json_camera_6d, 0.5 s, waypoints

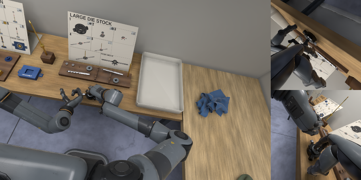R -238 43 900, -26 35 90, -73 -68 5, 59, tips 17 8 124, 27 84 125, 6 85 125, -13 40 67. L -361 -2 844, -46 -79 40, -77 12 -63, 50, tips 17 0 124, 27 -90 125, 6 -43 75, -13 -41 66. Base. Camera 882, 18 -46 -87
{"right": {"position": [-0.238, 0.043, 0.900], "rotation": [-0.628, 0.645, -0.436, -0.733, -0.678, 0.053], "gripper": 0.059, "thumb": [0.017, 0.008, 0.124], "index": [0.027, 0.084, 0.125], "middle": [0.006, 0.085, 0.125], "ring": [-0.013, 0.040, 0.067]}, "left": {"position": [-0.361, -0.002, 0.844], "rotation": [-0.449, 0.600, 0.662, -0.765, 0.124, -0.632], "gripper": 0.050, "thumb": [0.017, 0.000, 0.124], "index": [0.027, -0.090, 0.125], "middle": [0.006, -0.043, 0.075], "ring": [-0.013, -0.041, 0.066]}, "base": [0.000, 0.000, 0.000]}

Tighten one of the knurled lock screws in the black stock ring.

{"right": {"position": [-0.239, 0.049, 0.909], "rotation": [-0.630, 0.643, -0.435, -0.740, -0.668, 0.085], "gripper": 0.060, "thumb": [0.017, 0.008, 0.124], "index": [0.027, 0.086, 0.125], "middle": [0.006, 0.084, 0.125], "ring": [-0.013, 0.040, 0.067]}, "left": {"position": [-0.374, -0.003, 0.855], "rotation": [0.086, 0.812, 0.578, -0.649, 0.486, -0.586], "gripper": 0.023, "thumb": [0.017, -0.019, 0.124], "index": [0.026, -0.068, 0.125], "middle": [0.006, -0.044, 0.074], "ring": [-0.013, -0.041, 0.066]}, "base": [0.000, 0.000, 0.001]}
